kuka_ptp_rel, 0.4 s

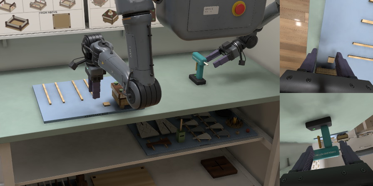R joints 53 53 -90 57 -47 60 10, 459 -323 884, 1 89 -45, -100 3 5, 70. L joints -20 -4 11 123 -1 -103 -100, 308 296 877, 1 0 -100, 100 0 1, 50. Torso joints 601. Base. Camera -1166 676 1630, 83 -33 -44, -35 -94 4

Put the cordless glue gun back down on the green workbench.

R: PTP_REL {A1 -1.56, A2 10.25, A3 7.33, A4 15.24, A5 -1.90, A6 -5.26, A7 3.97}
L: PTP_REL {A1 0.10, A2 0.02, A3 0.04, A4 -0.03, A5 0.00, A6 -0.05, A7 -0.03}
